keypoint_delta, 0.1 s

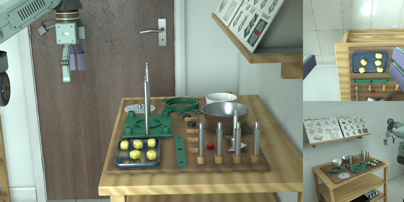R -223 306 1276, 0 100 0, 5 0 100, 120. Base. Camera 589, -1 29 96, 100 3 0

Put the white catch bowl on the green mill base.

R500500499500500501500500501 B508519515
